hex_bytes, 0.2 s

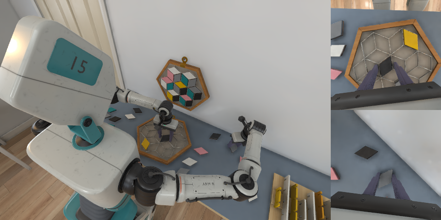R 417 817 490, -2 97 24, 100 0 9, 43. L 4 797 532, 0 100 0, -93 0 37, 59. Base. Camera 834, 0 72 69, 100 0 0

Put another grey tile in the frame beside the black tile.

80D7FF7C9800800800BD48008017C78008008008A8800800800
